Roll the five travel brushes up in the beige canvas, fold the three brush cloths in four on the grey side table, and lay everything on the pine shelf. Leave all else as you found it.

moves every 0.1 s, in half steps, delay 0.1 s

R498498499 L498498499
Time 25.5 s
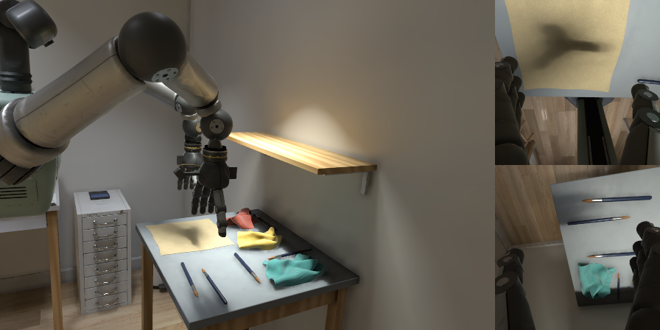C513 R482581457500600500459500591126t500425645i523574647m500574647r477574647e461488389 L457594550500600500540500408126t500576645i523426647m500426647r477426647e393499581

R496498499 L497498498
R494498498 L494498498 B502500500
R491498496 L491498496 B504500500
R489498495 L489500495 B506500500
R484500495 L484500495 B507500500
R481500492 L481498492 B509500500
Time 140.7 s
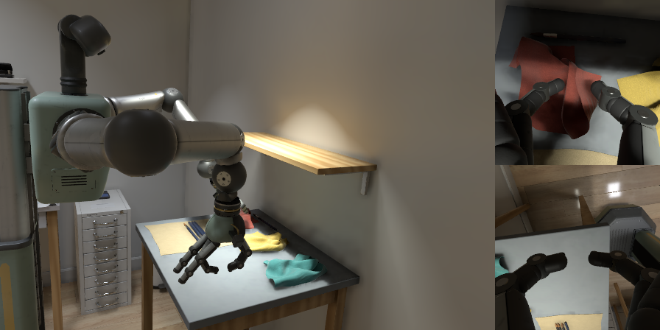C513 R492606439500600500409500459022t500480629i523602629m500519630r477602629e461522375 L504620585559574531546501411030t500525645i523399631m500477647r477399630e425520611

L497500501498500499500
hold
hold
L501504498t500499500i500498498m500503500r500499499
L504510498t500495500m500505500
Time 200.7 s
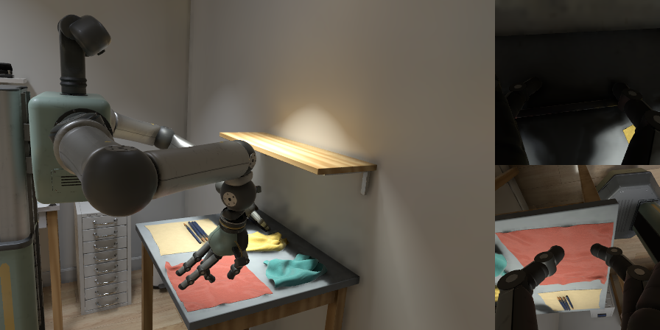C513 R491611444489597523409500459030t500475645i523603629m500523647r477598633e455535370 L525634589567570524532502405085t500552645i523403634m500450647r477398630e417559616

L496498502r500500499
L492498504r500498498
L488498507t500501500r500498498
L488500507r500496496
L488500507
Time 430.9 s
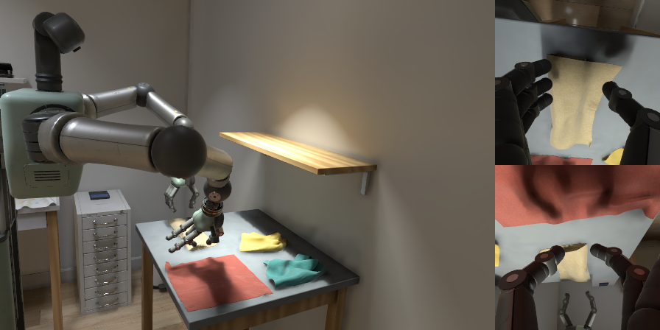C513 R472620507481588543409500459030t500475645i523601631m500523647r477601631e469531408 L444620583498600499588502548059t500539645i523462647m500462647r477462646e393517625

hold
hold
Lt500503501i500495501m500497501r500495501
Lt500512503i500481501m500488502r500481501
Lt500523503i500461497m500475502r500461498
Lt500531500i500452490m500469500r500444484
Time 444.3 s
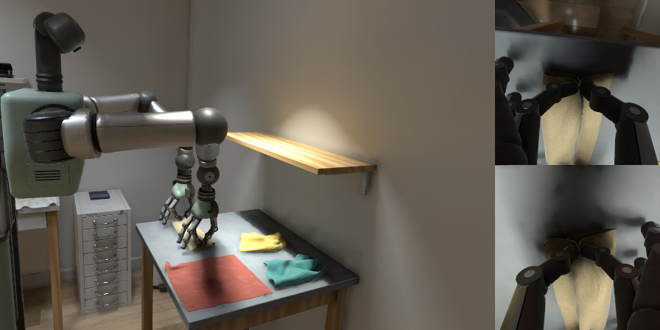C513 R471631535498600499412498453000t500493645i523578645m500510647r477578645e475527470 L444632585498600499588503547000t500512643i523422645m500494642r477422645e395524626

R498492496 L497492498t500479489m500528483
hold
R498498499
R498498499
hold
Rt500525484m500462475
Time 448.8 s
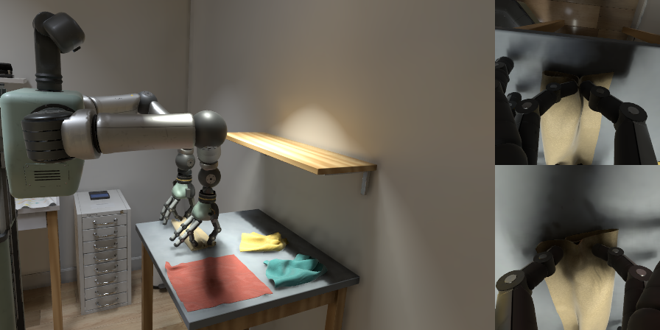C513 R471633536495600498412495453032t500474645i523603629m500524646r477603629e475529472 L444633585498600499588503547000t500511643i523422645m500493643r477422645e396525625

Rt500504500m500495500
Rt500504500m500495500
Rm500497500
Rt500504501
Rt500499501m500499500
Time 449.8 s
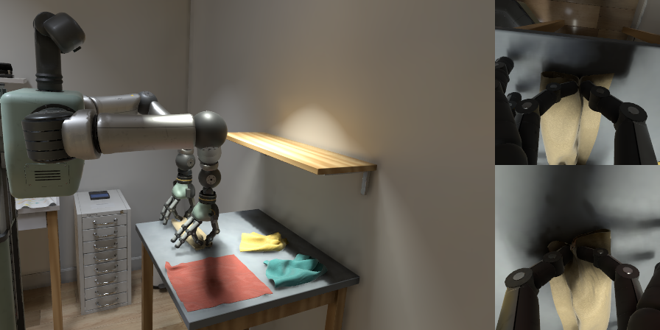C513 R471634535495600497412494453002t500487643i523598633m500506643r477598633e475529472 L445633585498600499588503547000t500511643i523422645m500493643r477422645e396525625

Rt500506499i500494505m500493498r500494505
R498504496t500503499i500493505m500496499r500493505
Rt500502500i500493504m500498500
Rt500501500i500498501m500500501r500499501
Rt500500501i500499500m500501501
Rt500499501m500502501r500503498
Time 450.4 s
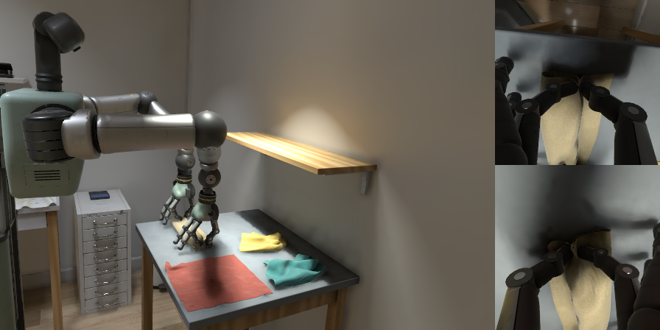C513 R471634535495600497412494453003t500486643i523588640m500507644r477590639e475529472 L444633585498600499588502547000t500511643i523422645m500493643r477422645e396525625

Ri500502499m500502501r500505496
Ri500505497m500502501r500506495
Rt500498501i500506496
Rt500499501i500506496m500501501r500502498
R497504498t500506498i500503497m500490496
Rt500514494i500499500m500478489r500496503
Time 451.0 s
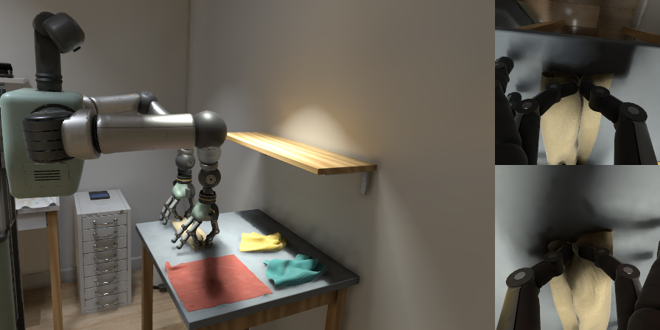C513 R471634535495600497412494453004t500487643i523594636m500508645r477596634e475529472 L444633585498600499588503547000t500511643i523422645m500493643r477422645e396525625

R498502496t500522489i500496502m500469480r500493504
Ri500493504m500469480r500493504
Ri500493504r500493504
Ri500493504r500494503
Ri500494503r500495503
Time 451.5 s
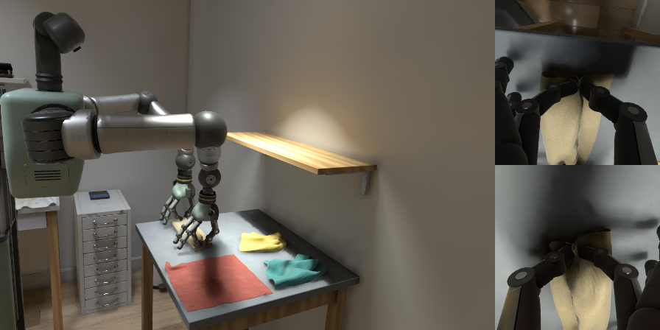C513 R471634535495600497412494453001t500488643i523589639m500507644r477589639e475529472 L444633585498600499588503547000t500511643i523422645m500493643r477422645e396525625

R498502499i500495503r500495503
Ri500496503
Rt500521489i500497502r500496502
Ri500495503r500495503
hold
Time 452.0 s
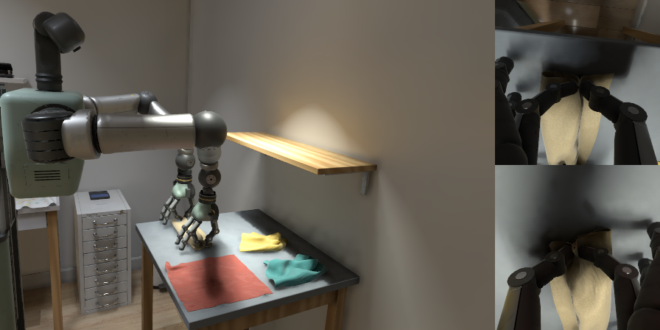C513 R471634536495600497412494453001t500488643i523582643m500507644r477582643e475529472 L444633585498600499588502547000t500511643i523422645m500493643r477422645e396525625

hold
R498498496 L497494498
R496492495 L497488498
R493484496 L495484497
R493478496 L493482496
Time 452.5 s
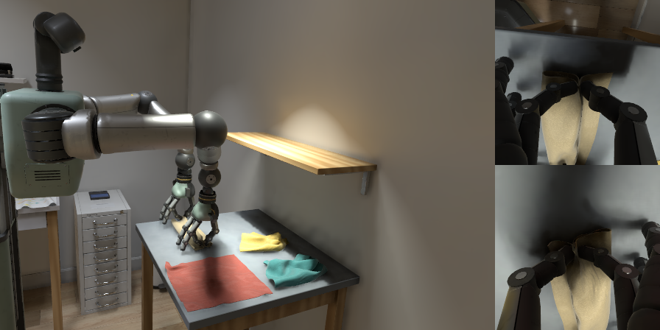C513 R471633535495600497412494453001t500488643i523578645m500507644r477578645e475529471 L444632585498600499588502547000t500511643i523422645m500493643r477422645e395524626

R493478496 L492482495
R492480495 L492482495
R490482493499500502500 L490482493497500501500
R491482492 L489482495498500503500
R490482493499500504500 L487482494497500505500
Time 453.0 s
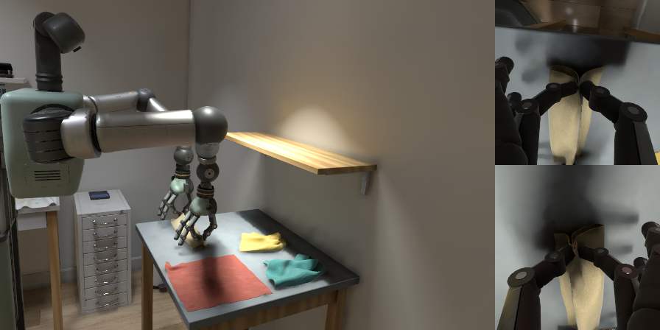C513 R469628534494600497412494453001t500488643i523578645m500507644r477578645e475526470 L443628584498600499588502547000t500511643i523422645m500493643r477422645e393522627

R488482492498500506500 L488482492496500507500
R487484494497500505500 L488484492495500508500
R487484494497500505500 L488484492496500509500
R487486491496500507500e498488503 L488486492496500509500
R487486491497500508500e496484507 L487486491497500508500
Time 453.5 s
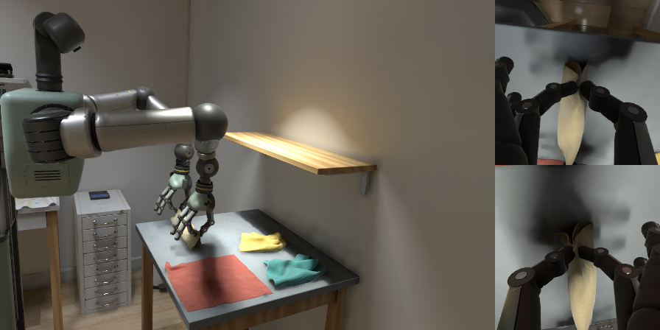C513 R466624533490599495412489453001t500488643i523578645m500507644r477578645e475524469 L439623582491599494588511547000t500511643i523422645m500493643r477422645e393520627

R486486493497500508500e496482507 L487488491496500507500
R486486493497500505500e496484507 L486488493496500507500
R488488492497500505500e497490505 L487490494496500507500
R490490493497500505500 L489492495497500505500
R492492495498500506500 L492494495499500504500
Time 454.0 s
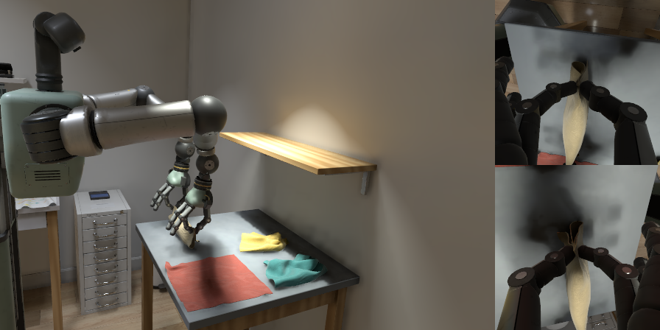C513 R462621531484598492413482454001t500488643i523578645m500507644r477578645e475519470 L436620580484598491587518546001t500511643i523422645m500493643r477422645e392519627

R493494496499500504500 L493496496499500504500
R496496495 L496496495
hold
hold
hold
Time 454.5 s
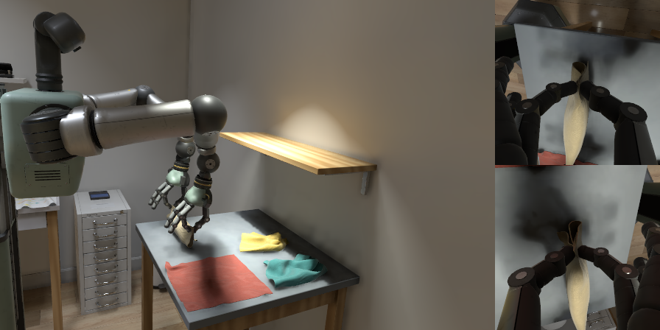C513 R461619530481598491414479454001t500488643i523578645m500507644r477578645e475519469 L435619580482598490586521546001t500511643i523422645m500493643r477422645e393519626

hold
hold
hold
hold
R503502499 L502504501
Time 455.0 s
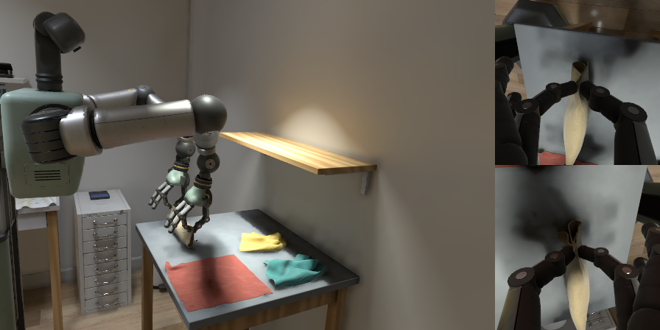C513 R461619530481598491414479454001t500488643i523578645m500507644r477578645e475519469 L435619580482598490586521546001t500511643i523422645m500493643r477422645e393519626

R506506502498500499500 L506508502
R511510505 L511512505
R514510507 L516512508501500498500
R516510508 L518512509
R519510508 L518510509e514498490
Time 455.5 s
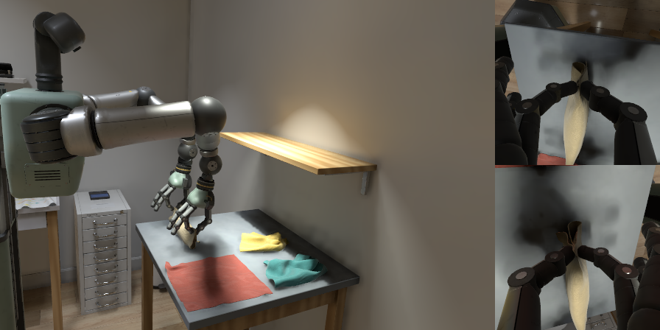C513 R464622532481598490414479454001t500488643i523578645m500507644r477578645e474520472 L437622581482598490586521546001t500511643i523422645m500493643r477422645e394521625

R519510508 L518510509e514498490
R519510508 L519508508e518508488
R518510509 L519510508e518510488
R518510509501498498500 L519510510
R519510508 L519508510501500498500
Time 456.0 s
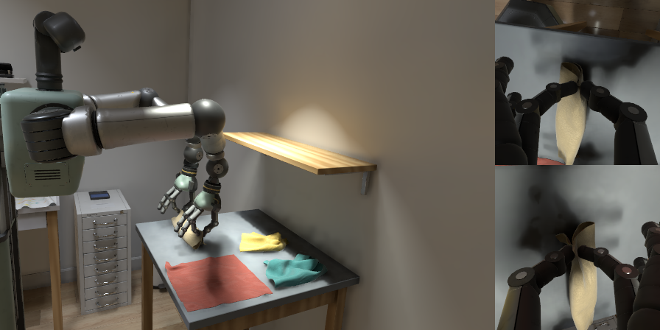C513 R469625535481598490414479454001t500488643i523578645m500507644r477578645e473522476 L443625584482598490586521546001t500511643i523422645m500493643r477422645e398521623

R521508509502500497500 L519506508502500497500
R519510508503500495500 L519508508503500495500
R519510508503500495500 L518508509503500495500
R518508509503500495500 L518508509503500495500
R518508509502500494500 L518510509503500495500
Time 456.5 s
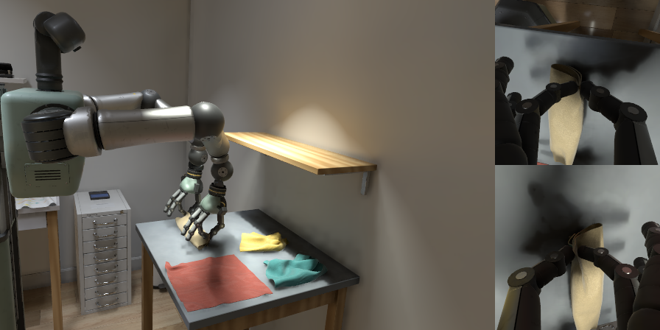C513 R475628537484598491413482453001t500488643i523578645m500507644r477578645e473524478 L449628587485598492587517546000t500511643i523422645m500493643r477422645e400523621

R519508508 L519510510
R521508509502500497500 L519508510502500497500
R521508509503500495500 L521506509503500495500
R519508508503500495500 L519506508503500495500
R516506508503500495500 L516506508
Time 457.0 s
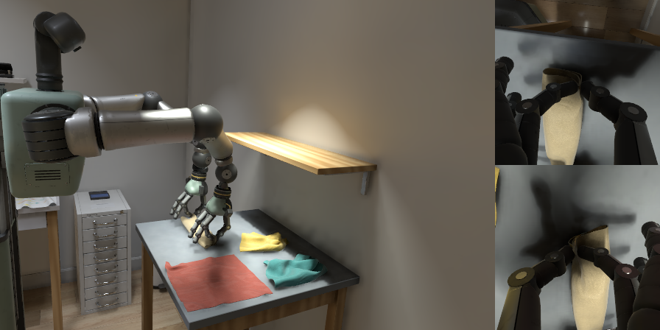C513 R481630540488599493413486453001t500488643i523578645m500507644r477578645e472526481 L454631590488599494587513547000t500511643i523422645m500493643r477422645e402524620

R514506507 L514506507501500496500
R511504505 L513504506
R508504503501500498500 L508502503501500498500
L503500499
hold
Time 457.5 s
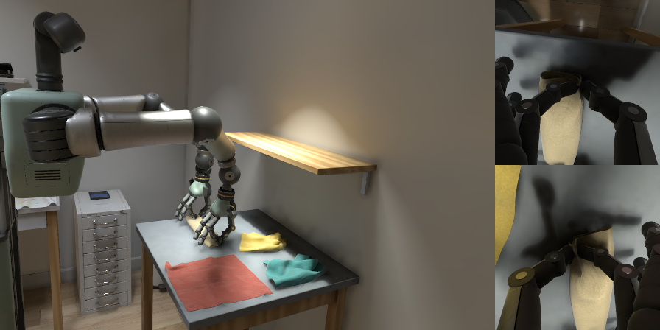C513 R485632543490599495413489453001t500488643i523578645m500507644r477578645e471527483 L458633592491599495588510547000t500511643i523422645m500493643r477422645e403526619

hold
hold
Li500499500m500528483r500499500
Rt500513494i500507496m500480489r500507496 Lt500487494i500493497m500518491r500493496
Rt500499499i500515491m500499498r500516491 Lt500501500i500486492m500499500r500484491
Rt500490502i500518489m500513502r500518489 Lt500510501i500480487m500487503r500482489
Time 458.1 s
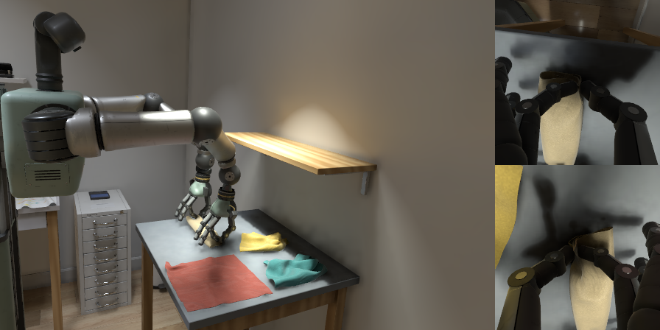C513 R485632543491599495413489453001t500488643i523581644m500507644r477581644e471527483 L459633592491599495588510547001t500512643i523419644m500493643r477419644e404526619

Rt500489502i500517489m500515503r500517489 Lt500512502m500485504r500486491
Rt500488502i500513491m500516503r500512491 Lt500512502i500489492m500485504r500488491
Rt500494501m500507501 Lt500506501i500494495m500493501
Rt500498500m500502500 Li500496497m500498500
Rm500499500 Li500497498
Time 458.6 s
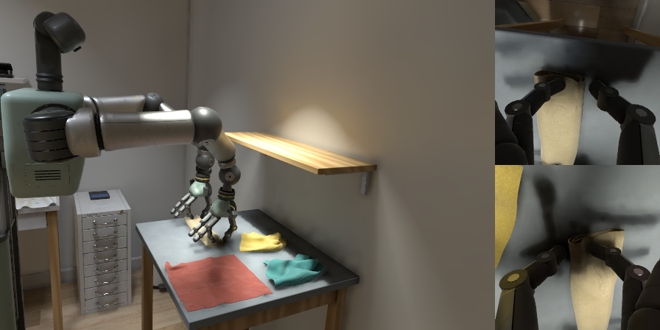C513 R485632543491599495413489453028t500477645i523602630m500522647r477602630e471527483 L459633592491599495588510547027t500523645i523400631m500478647r477399630e404526619

Lm500501500
hold
Ri500502498
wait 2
R498488499t500498500m500502500 L498488499t500502500m500498500
R498476499 L497476498
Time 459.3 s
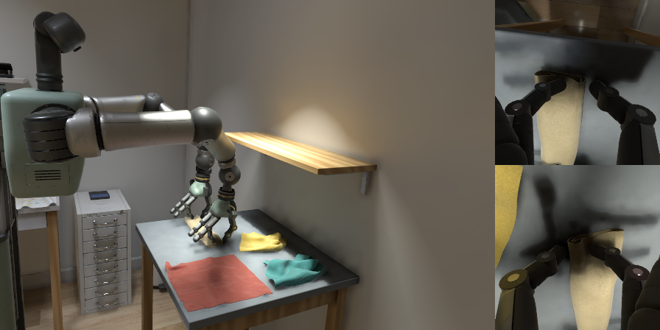C513 R485632543491599495413489453026t500477645i523601631m500521647r477602630e471527483 L459633592491599495588510547026t500523645i523397629m500479647r477398630e404526619

R497464498 L497464498
R495460497 L495460497
R493464496 L495464497
R494474494 L494474494
R494482491 L494480491
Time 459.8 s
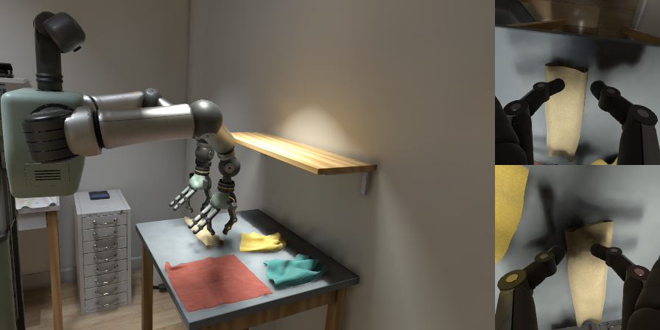C513 R484624542491599495412490453030t500475645i523601631m500523647r477602630e471522481 L458625592491599495588510547030t500525645i523397629m500477647r477398630e401521620

R490484486500502500500 L493482486501500498500
R489484481501502498500 L490484479
R487486477501502498500 L489484473501502498500
R484486470501502498500 L488486471
R481488466502502497500 L487488465501502498500e504490493
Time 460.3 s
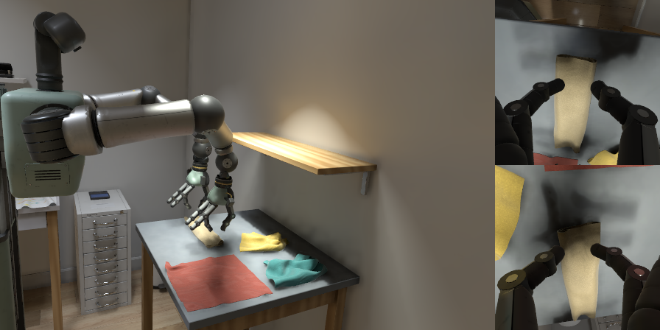C513 R482620539492600495412490454030t500475645i523601631m500523647r477602630e473519476 L456620588492600496588509546030t500525645i523397629m500477647r477398630e400519620

R482490462502504497500e508488462 L486490460502504497500
R480490458e506486461 L484490456502504497500
R476492456502504497500 L483490453502504497500
R476494453502504497500 L482492450501504496500
R477494454502504497500 L484494451501504496500
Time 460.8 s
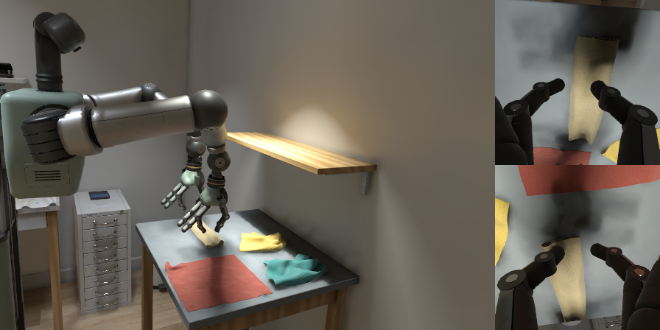C513 R477618530494600497410493456030t500475645i523601631m500523647r477602630e475516463 L453618579494600497589506544030t500525645i523397629m500477647r477398630e401516619

R480496458 L484496456
R483498465501502498500 L485498464501502498500
R486498474501502498500 L491498473501502498500
R492498487 L494498487
L496500495
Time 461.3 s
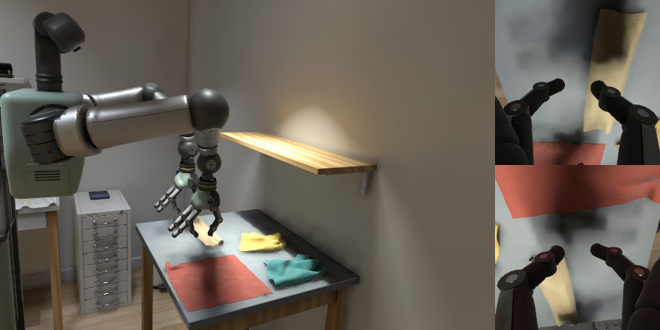C513 R472617519497600499409497459030t500475645i523601631m500523647r477602630e476515453 L449617567497600499591503542030t500525645i523397629m500477647r477398630e404516617

hold
hold
B500499500
B500493500
B500482500
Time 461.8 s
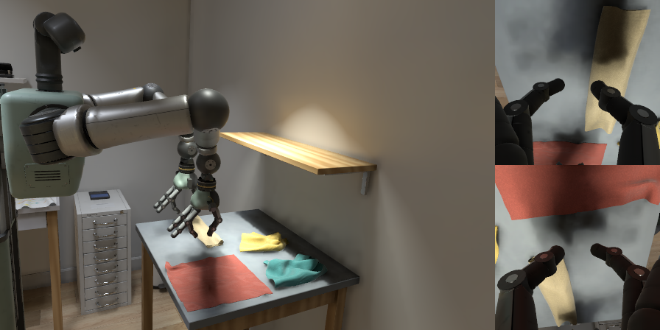C513 R472617518497600499409497459030t500475645i523601631m500523647r477602630e476515452 L449617567497600499591503542030t500525645i523397629m500477647r477398630e404516616

R499500494 B500469500
B500457500
B500447500
B500441500
B500439500
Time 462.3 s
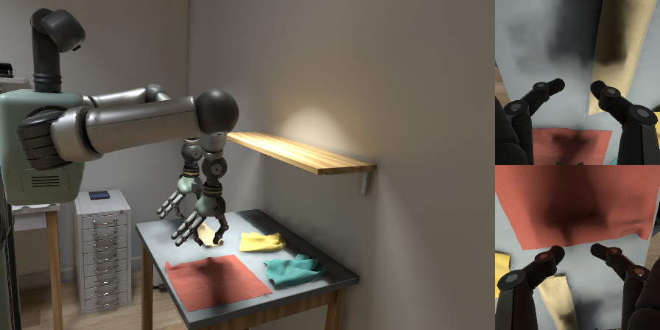C513 R479617501497600499409497459030t500475645i523601631m500523647r477602630e484515435 L456617550497600499591503542030t500525645i523397629m500477647r477398630e412516599

B500439500
B500440500
B500444499
B500451499
B500462500
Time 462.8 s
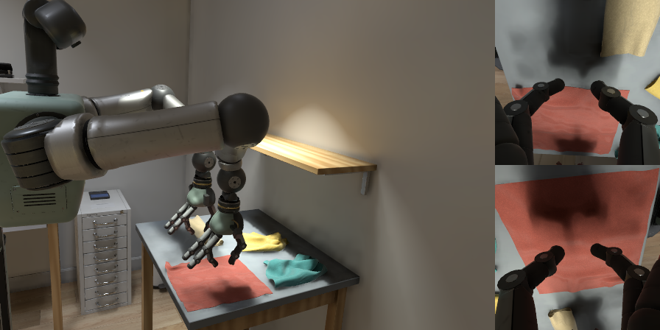C513 R492617471497600499409497459030t500475645i523601631m500523647r477602630e497515405 L469617520497600499591503542030t500525645i523397629m500477647r477398630e425516569

B500473500
B500488500
hold
hold
hold
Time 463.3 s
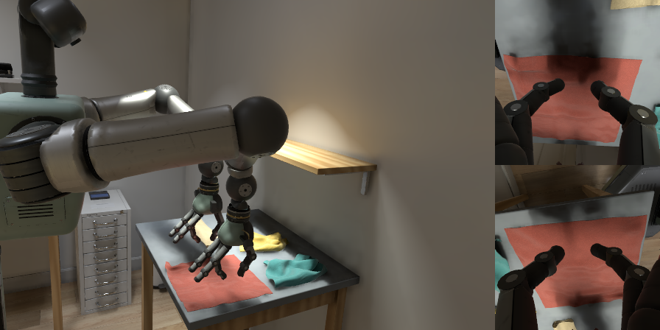C513 R497617460497600499409497459030t500475645i523601631m500523647r477602630e502515394 L475617508497600499591503541030t500525645i523397629m500477647r477398630e429516559

hold
hold
hold
hold
hold
